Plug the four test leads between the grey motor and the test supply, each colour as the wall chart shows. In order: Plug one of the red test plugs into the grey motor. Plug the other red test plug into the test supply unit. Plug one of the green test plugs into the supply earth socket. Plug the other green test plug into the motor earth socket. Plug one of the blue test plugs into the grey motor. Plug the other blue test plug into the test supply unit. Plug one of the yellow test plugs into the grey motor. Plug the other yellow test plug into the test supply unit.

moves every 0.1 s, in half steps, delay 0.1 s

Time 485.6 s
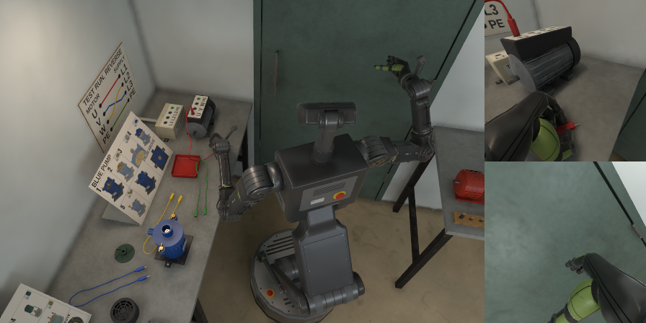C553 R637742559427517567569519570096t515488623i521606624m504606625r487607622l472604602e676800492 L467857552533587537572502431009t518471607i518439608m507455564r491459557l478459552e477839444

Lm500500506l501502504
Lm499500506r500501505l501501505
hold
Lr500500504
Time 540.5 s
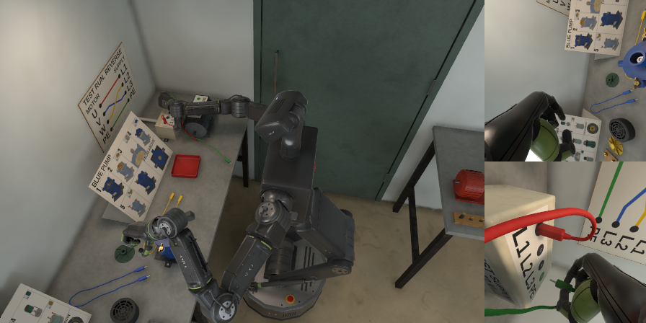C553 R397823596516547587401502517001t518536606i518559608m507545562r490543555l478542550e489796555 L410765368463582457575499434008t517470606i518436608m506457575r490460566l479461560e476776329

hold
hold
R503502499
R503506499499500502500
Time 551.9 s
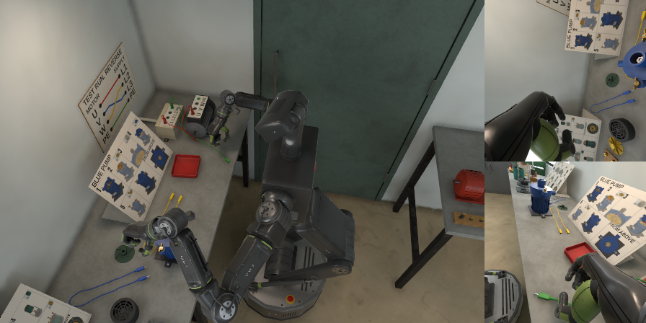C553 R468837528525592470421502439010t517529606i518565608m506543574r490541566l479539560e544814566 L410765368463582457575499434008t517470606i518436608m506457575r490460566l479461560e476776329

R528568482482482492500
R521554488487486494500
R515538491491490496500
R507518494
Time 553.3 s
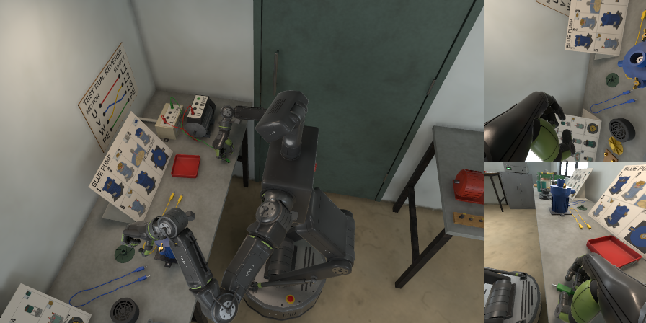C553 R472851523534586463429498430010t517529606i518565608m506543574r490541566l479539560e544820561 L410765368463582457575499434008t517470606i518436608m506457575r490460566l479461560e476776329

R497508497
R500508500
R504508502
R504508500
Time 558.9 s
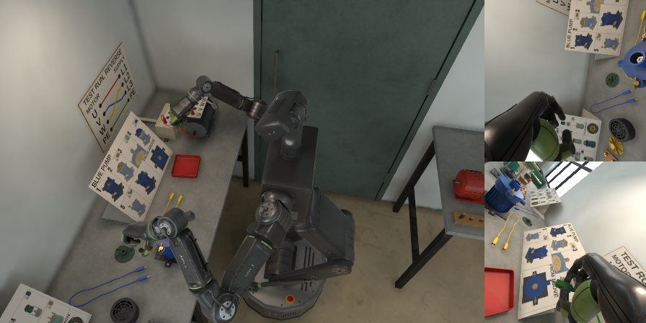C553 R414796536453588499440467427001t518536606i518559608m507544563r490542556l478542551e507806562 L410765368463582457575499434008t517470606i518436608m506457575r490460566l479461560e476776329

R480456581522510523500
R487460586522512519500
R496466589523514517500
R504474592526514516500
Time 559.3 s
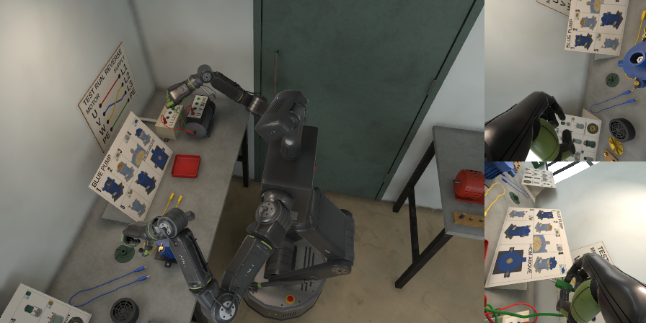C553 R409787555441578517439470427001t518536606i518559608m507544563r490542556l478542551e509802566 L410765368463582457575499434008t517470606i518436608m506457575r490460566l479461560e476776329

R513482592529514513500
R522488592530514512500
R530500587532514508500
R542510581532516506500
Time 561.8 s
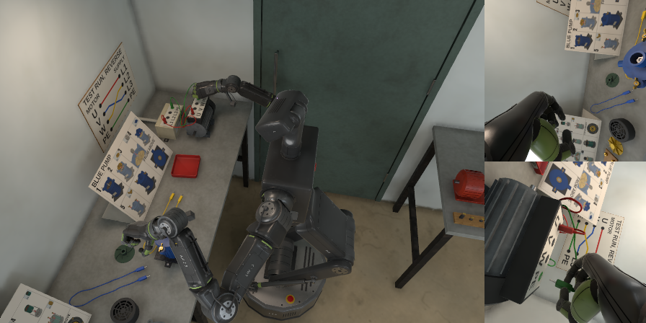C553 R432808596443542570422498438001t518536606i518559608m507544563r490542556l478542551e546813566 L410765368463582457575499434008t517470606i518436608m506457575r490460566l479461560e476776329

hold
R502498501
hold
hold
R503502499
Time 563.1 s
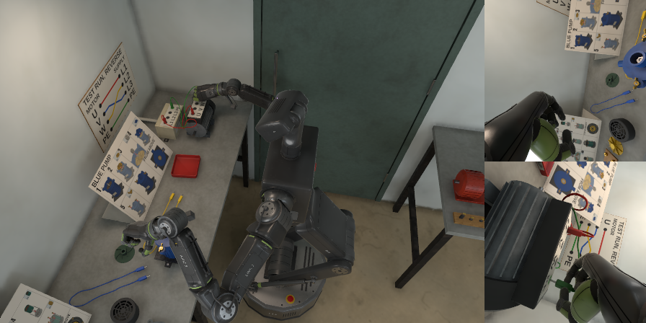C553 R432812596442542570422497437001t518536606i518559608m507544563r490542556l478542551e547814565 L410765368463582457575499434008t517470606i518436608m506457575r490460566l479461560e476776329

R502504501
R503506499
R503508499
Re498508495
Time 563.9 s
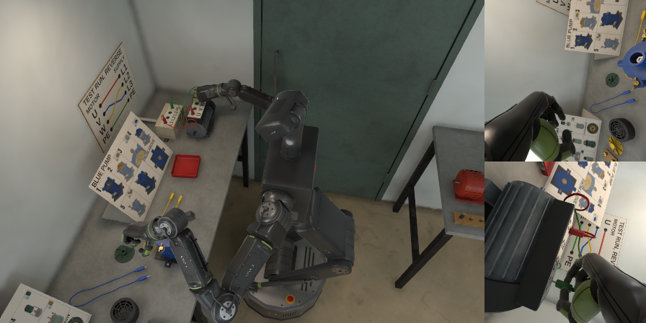C553 R432813596442541570422497437001t518536606i518559608m507544563r490542556l478542551e547815564 L410765367463582457575499434008t517470606i518436608m506457575r490460566l479461560e476776329

R502514501
R503518499
R503518499
R502522501t502518489i504481487m500501499r500501499
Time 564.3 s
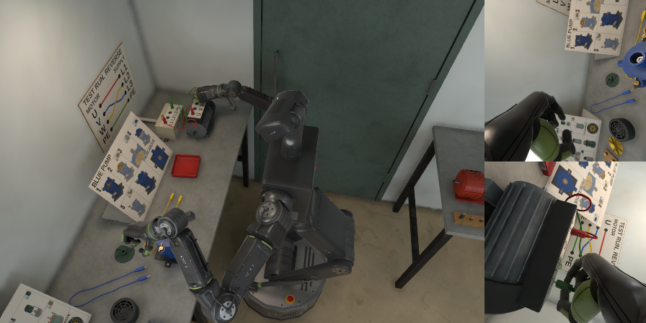C553 R432814596441541570422497437001t517536606i518559608m507544563r490542556l478542551e547816564 L410765367463582457575500434008t517470606i518436608m506457575r490460566l479461560e476776329

R502524501
R504524502
R503524503
R503524503
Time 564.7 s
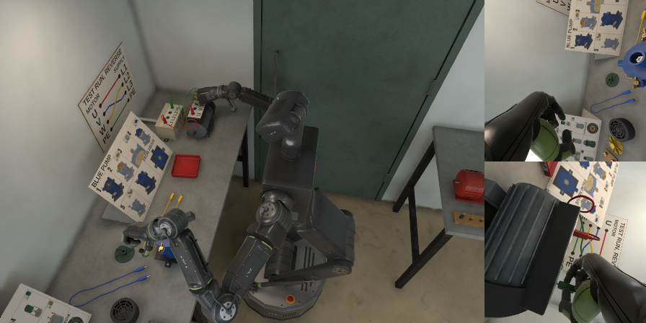C553 R432815596441541570422496437001t514536606i519559608m507545562r490543556l478542551e548817563 L410765367463582457575500434008t517470606i518436608m506457575r490460566l479461560e476776329

R503524503
R503524503
R503526503t507518489
hold
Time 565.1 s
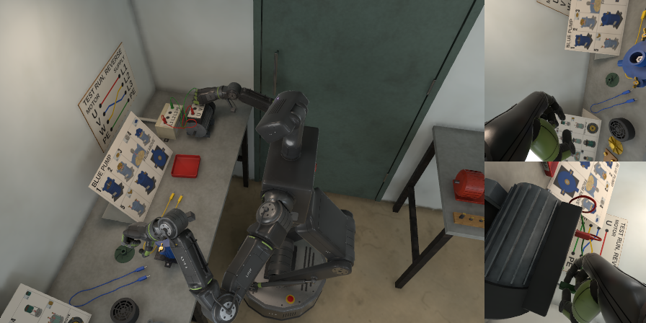C553 R432817596441541570422496437001t514536606i519559608m507545562r490543556l478542551e548817563 L410765367463582457575500434008t517470606i518436608m506457575r490460566l479461560e476776329

hold
R504518502
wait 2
R504512502
R502506501t505514492i503485490
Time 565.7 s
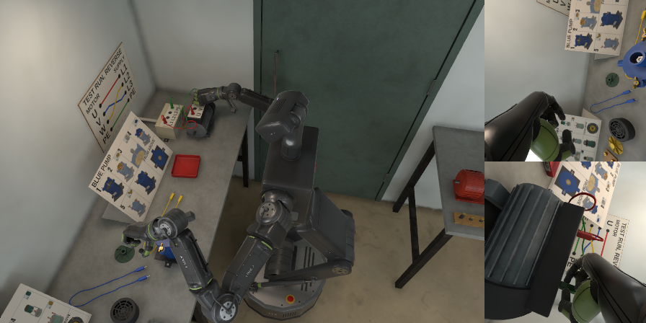C553 R432817596442541570422496437001t515536606i519559608m507545562r490543556l478542551e548817563 L410765367463582457575500434008t517470606i518436608m506457575r490460566l479461560e476776329

R502504501t502505498i501494497
R502504501500500500500t500499500i500501500
Rt500497500i500503500
Rt500495501i500504500
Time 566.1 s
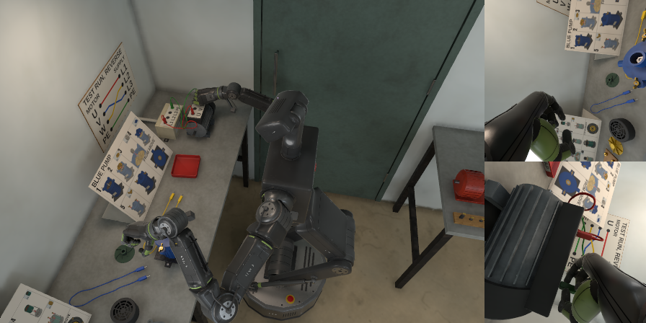C553 R432817596442542570422497437003t515535606i518560608m507545562r490543556l478542551e548817563 L410765368463582457575499434008t517470606i518436608m506457575r490460566l479461560e476776329

Rt500497500
Ri500502500m500499502r500499502l500499501
Rt501499500m500498507r500498504l501498503
Rt502499500m500499508r500499503l501498506
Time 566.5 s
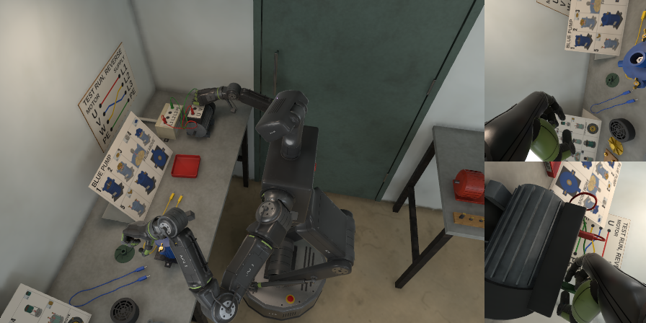C553 R432818596442542570422497437007t515532606i518563608m507544565r490542558l478541552e548817563 L410765368463582457575499434008t517470606i518436608m506457575r490460566l479461560e476776329

Ri499500500m500499507r500499506l500499504
R503496497t501499500m500500505
R515494483r500500504l500500502
R529490467r500500502
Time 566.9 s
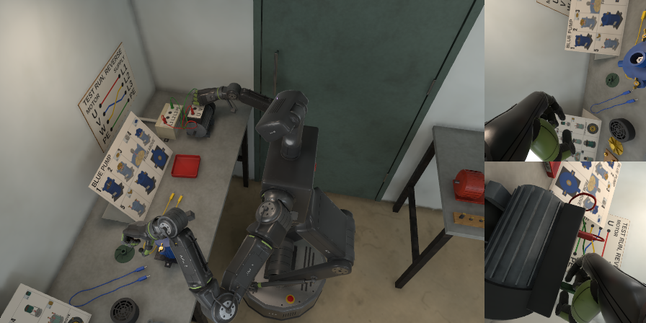C553 R433817595442542570422497437008t517531606i518564608m507543573r490541564l478540557e549818563 L410765368463582457575499434008t517470606i518436608m506457575r490460566l479461560e476776329

R542478456501494503500m500500501r500500502
R555466448503490503500l501500501e554500488
R565468446502486501500e563494487
R568474448502484501500
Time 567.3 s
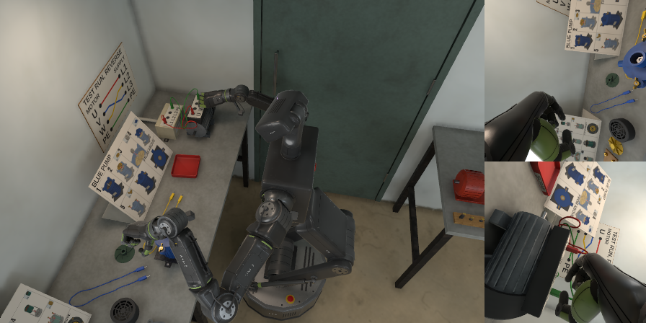C553 R445812584437540566427497432008t517531606i518564608m507543574r490541565l479540559e560818560 L410765368463582457575499434008t517470606i518436608m506457575r490460566l479461560e476776329

R571482451503484499500l500499501
R573492452501484498500
R575502453500482496500
R574508459499482493500e570486462
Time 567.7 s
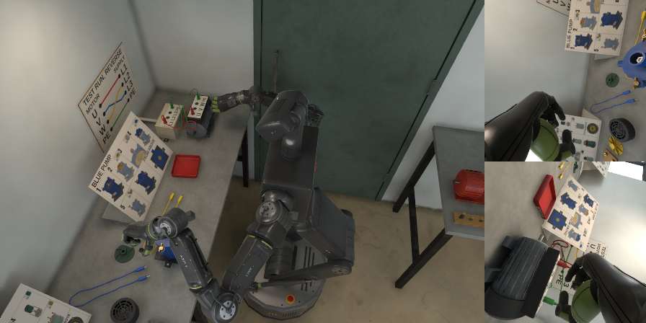C553 R461810573429540558436498423008t517531606i518564608m507543574r490541566l478539559e578814554 L410765368463582457575500434008t517470606i518436608m506457575r490460566l479461560e476776329

R565516468498484490500
R551520480496484489500
R532520493494486493500
R515516500495490496500
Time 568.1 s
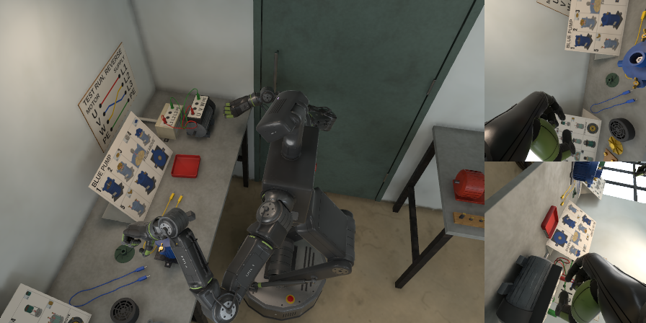C553 R472814567426546549445500416008t517531606i518564608m507543574r490541566l478539559e587812548 L410765367463582457575500434008t517470606i518436608m506457575r490460566l479461560e476776329

R505510503497494497500
hold
hold
hold
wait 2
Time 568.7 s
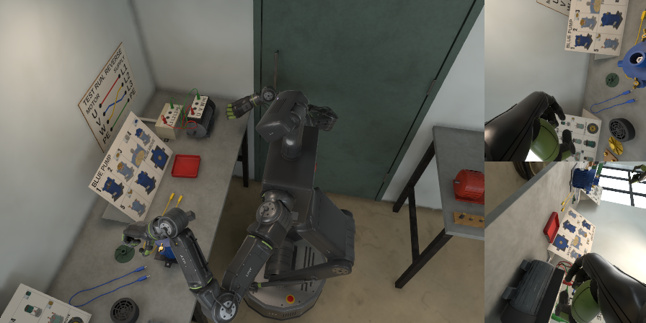C553 R473816567425548546448500415008t517531606i518564608m507543574r490541566l478539559e587811548 L410765368463582457575500434008t517470606i518436608m506457575r490460566l479461560e476776329

R499500502
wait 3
B499503497
B498513490
B496526479
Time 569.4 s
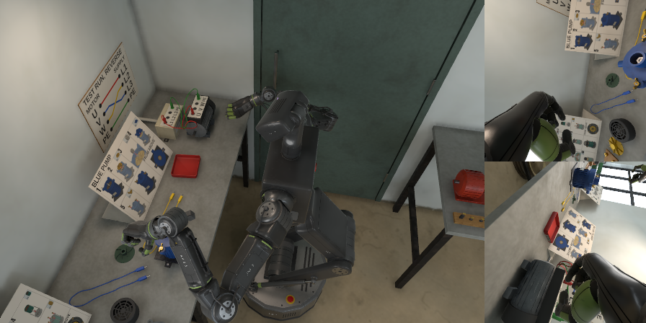C553 R474816567426548547447500415008t517531606i518564608m507543574r490541566l478539559e589811545 L409764368462582457574499433008t517470606i518436608m506457575r490460566l479461560e474776328

B494539469
B493548462
B492554457
R498498499 B492554456
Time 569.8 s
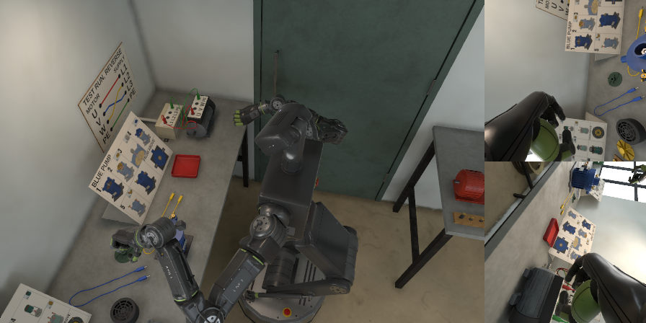C553 R486815552431548555438500422008t517531606i518564608m507543574r490541566l478539559e598811519 L399765361458582462567500426008t517470606i518436608m506457575r490460566l479461560e460776315

B492551458
B493545464
B495535472
B497523481
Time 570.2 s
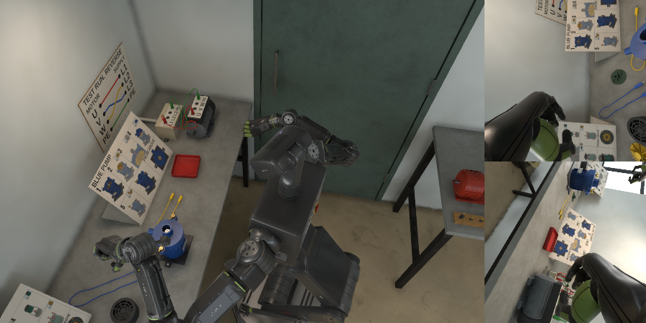C553 R497815537438547562429500429008t517531606i518564608m507543574r490541566l478539559e604811492 L389765357454582467558500419008t517470606i518436608m506457575r490460566l479461560e444776306

hold
hold
hold
hold
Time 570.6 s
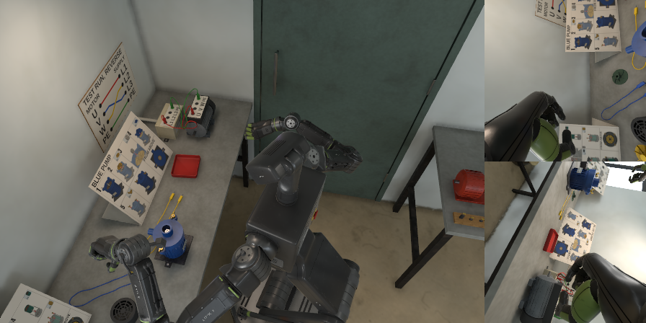C553 R498816537439548563428500431008t517531606i518564608m507543574r490541566l478539559e604811489 L388765359453582467557499418008t517470606i518436608m506457575r490460566l479461560e442776305

hold
hold
hold
hold
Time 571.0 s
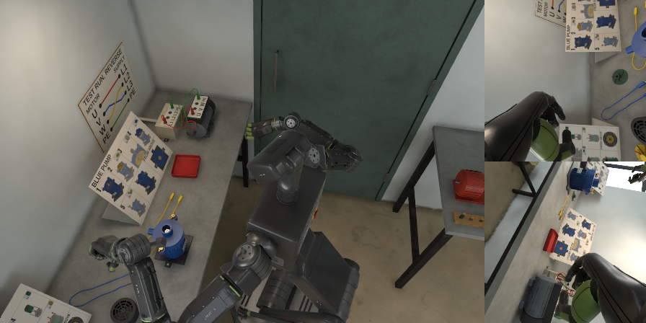C553 R498815536439548563428500430008t517531606i518564608m507543574r490541566l478539559e604811489 L388765357453582467557500418008t517470606i518436608m506457575r490460566l479461560e442776304

hold
L498508508503502493500t500502500i500499500
L494520513506506483500
L486536516509510476500
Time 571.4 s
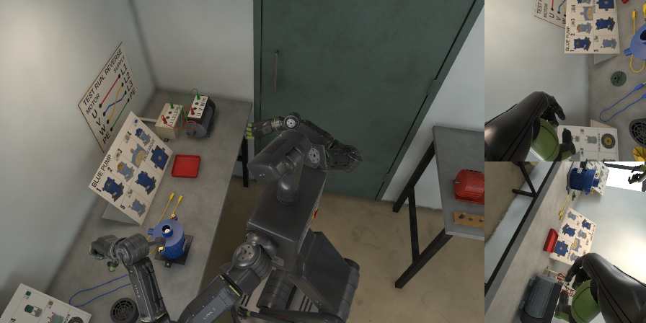C553 R498816536439548563428500430008t517531606i518564608m507543574r490541566l478539559e604811489 L388767359458585470555498416010t517471606i518435608m506457575r490460566l479461560e441777306

L483548518513512473500
L479558521514512469500
L479564521512510468500
L477572520514510469500
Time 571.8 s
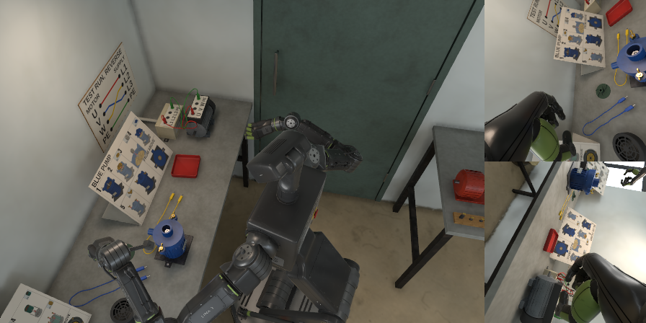C553 R498816536439548563428500430008t517531606i518564608m507543574r490541566l478539559e604811489 L384780364477595481547494412010t517471606i518435608m506457575r490460566l479461560e440782309

L476578518514512469500
L475586515516512470500
L476590513516510470500
L477594511516510470500
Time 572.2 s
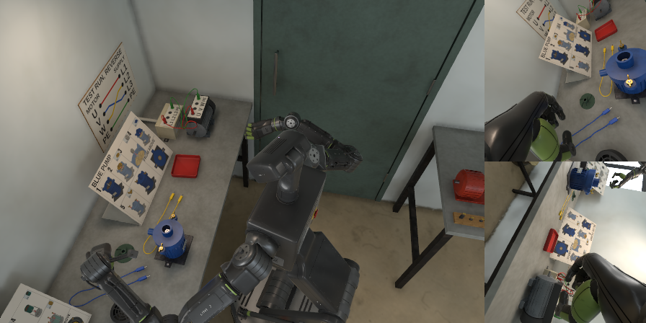C553 R498816536439548563428500430008t517531606i518564608m507543574r490541566l478539559e604811489 L380800368499600494538495408010t517471606i518435608m506457575r490460566l479461560e439790313

L479596512516510470500
L483598512518508471500
L489600510518508471500
L496600509518508471500
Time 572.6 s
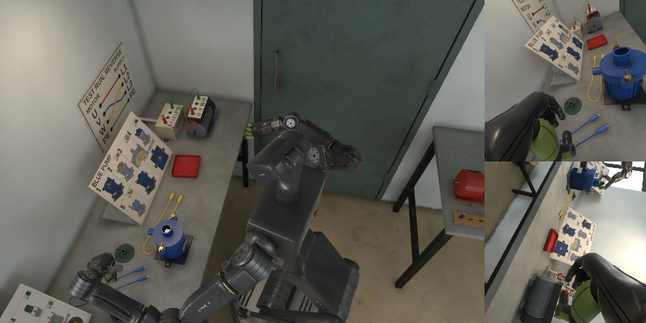C553 R498816536439548563428500430008t517531606i518564608m507543574r490541566l478539559e604811489 L377822371523597507530499405010t517471606i518435608m506457575r490460566l479461560e437797321

L503594508519508473500
L510580507516506474500
L515564505514504480500
L518544504511502485500
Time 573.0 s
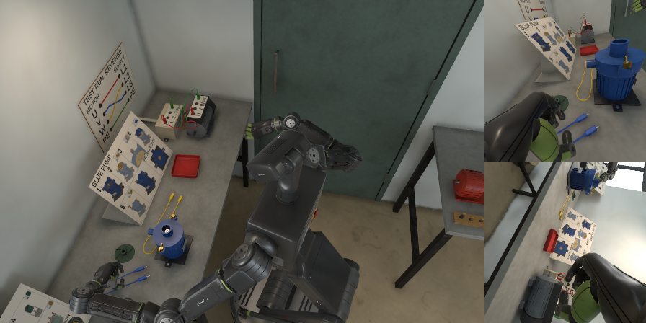C553 R497816536439548563428500430008t517531606i518564608m507543574r490541566l478539559e604811489 L379840373542589517526506404010t517471606i518435608m506457575r490460566l479461560e436803329

L517528501507502490500
L509512500504502495500
L503502499501500498500
hold
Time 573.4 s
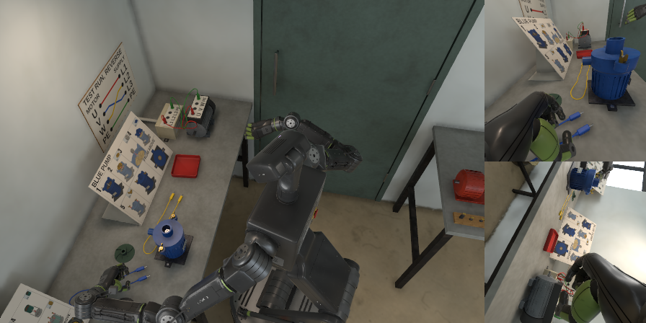C553 R498816536439548563428500430008t517531606i518564608m507543574r490541566l478539559e604811489 L382844373546586520526509404010t517471606i518435608m506457575r490460566l479461560e436804330

hold
L519518507504502502500
L539538511505502503500
L545546512506504501500
L541540510506504501500
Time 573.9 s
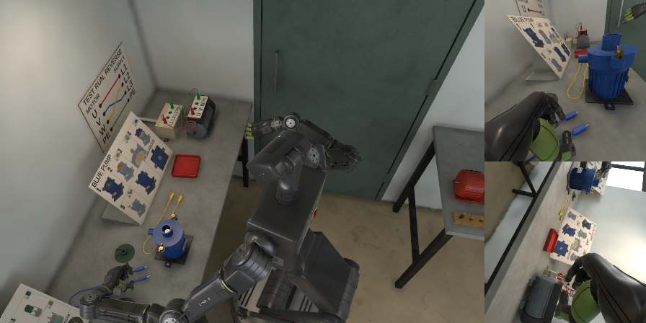C553 R498816536439548563428500430008t517531606i518564608m507543574r490541566l478539559e604811489 L387849375546586522525511404010t517471606i518435608m506457575r490460566l479461560e442810327

L527526508
L508508502502500501500
hold
L500498500
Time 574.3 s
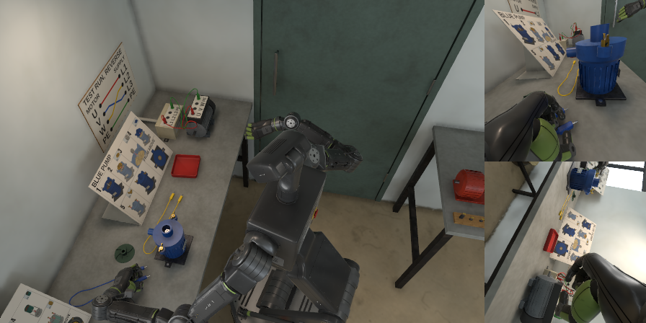C553 R498816536439548563428500430008t517531606i518564608m507543574r490541566l478539559e604811489 L392854376546586523523514404010t517471606i518435608m506457575r490460566l479461560e444813326

hold
L500500504
L498502508
L498502510500498500500
L498504508
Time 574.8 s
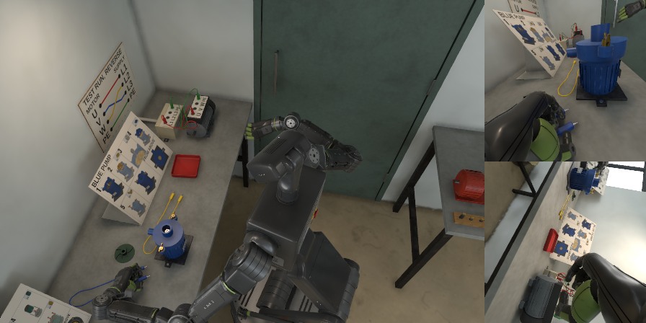C553 R498816536439548563428500430008t517531606i518564608m507543574r490541566l478539559e604811489 L391854378546586523523514404010t517471606i518435608m506457575r490460566l479461560e444813327

L500506504
L499508502
L500510500
L500510500
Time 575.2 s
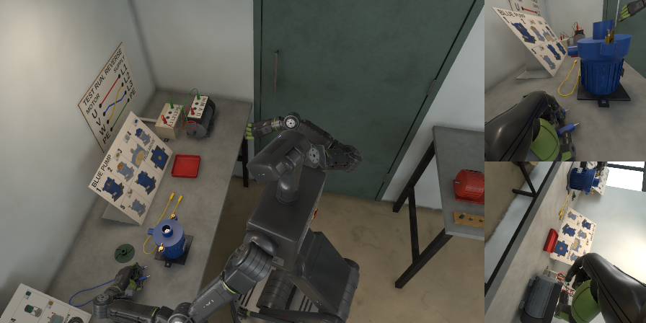C553 R498816536439548563428500430008t517531606i518564608m507543574r490541566l478539559e604811489 L391856379546586524524514404010t517471606i518435608m506457575r490460566l479461560e444814328

L500510500
L500508500
L500510500
L500514500
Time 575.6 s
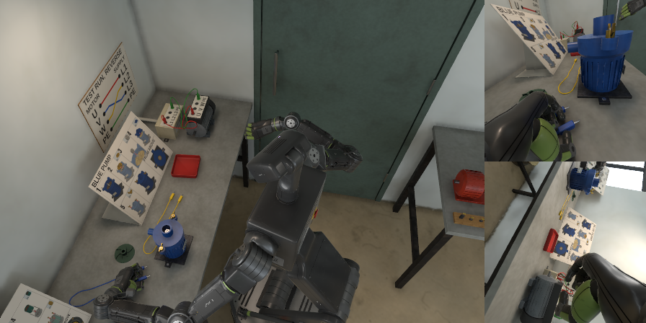C553 R498816536439548563428500430008t517531606i518564608m507543574r490541566l478539559e604811489 L391858379545586524524515404010t517471606i518435608m506457575r490460566l479461560e444814329

L500498500i499499500
L501498498
hold
hold
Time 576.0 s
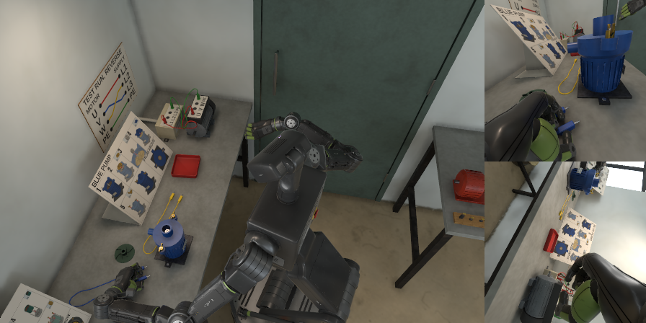C553 R498816536439548563428500430008t517531606i518564608m507543574r490541566l478539559e604811489 L391858379545586524524514404011t517471606i517435607m506457575r490460566l479461560e444814329

hold
hold
L503506493483500494500t500499500
L506512487470500493500t501496499i501504499m500500499r500500499l500500499
L506516487477500494500t501489496i502510496m500500497r500500497l500500498
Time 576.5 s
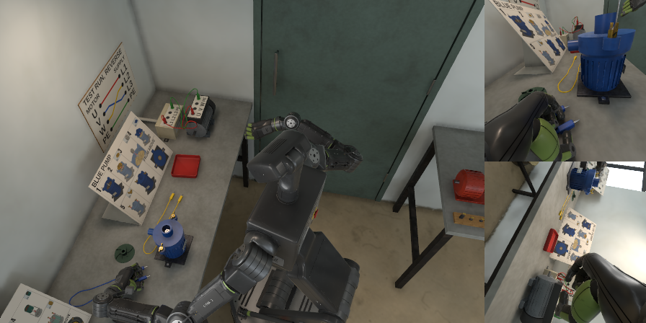C553 R498816536439548563428500430008t517531606i518564608m507543574r490541566l478539559e604811489 L391857377547587515524504403009t517470606i518435607m506457574r490460566l479461560e443812328

Lt502483492i503516492m500500497l501500497
Lt502482491i502515492m500500497r500500497
Lt502484493m500500497r500500497l501499497
Li500515493r500500497
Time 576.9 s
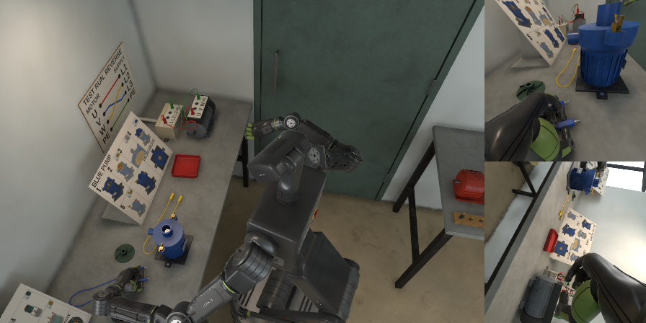C553 R498816536439548563428500430008t517531606i518564608m507543574r490541566l478539559e604811489 L392859376548587512524500403000t519463604i523440605m506457570r490460562l479461556e443812328

Lt502485492i499516492m500500497r500500497l500500498
Li499516491m501500497r500500497l500500498
Lt502485491m501500497l500500498
hold
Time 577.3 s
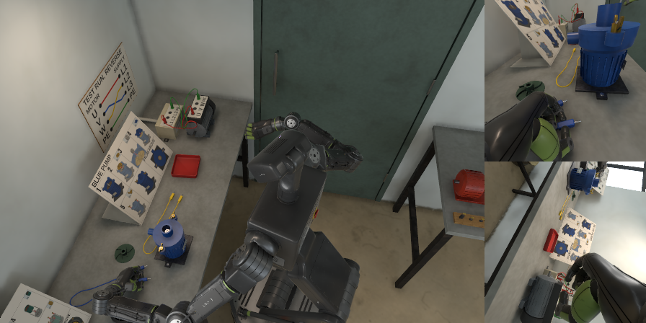C553 R498816536439548563428500430008t517531606i518564608m507543574r490541566l478539559e604811489 L392859376549587512524499403000t518463605i520440607m507457566r490460559l479460553e442812328

L500506500i502516490m500499498r500499498l500499498
L502500501
L502490501
L500478500m500499498r499499499l500499499
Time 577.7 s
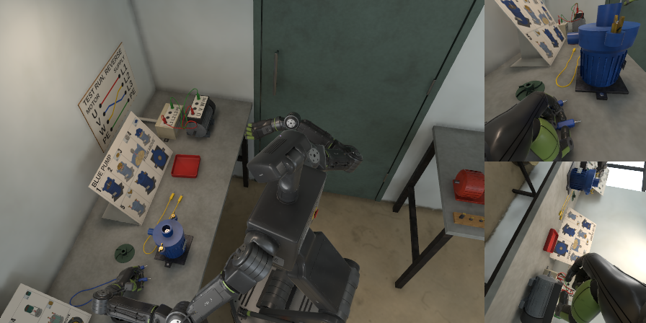C553 R498816536439548563428500430008t517531606i518564608m507543574r490541566l478539559e604811489 L392858376549586511524499403000t518463605i519440607m507456564r490459557l479459551e443812328

L500466500t502488493i502513492
L501458498t502493496i502509495m500499498r500499499l500499499
L501456498t501496497i501507496r500499499
L502472501r500498499
